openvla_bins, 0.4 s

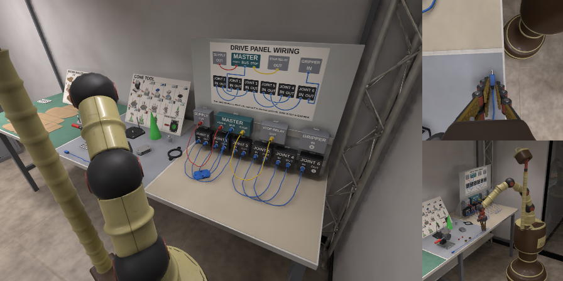R -389 177 1068, 19 87 45, -46 49 -74, 13. Base. Camera 736, -3 -84 -54

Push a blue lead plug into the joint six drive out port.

134 117 117 128 128 128 0 128 128 128
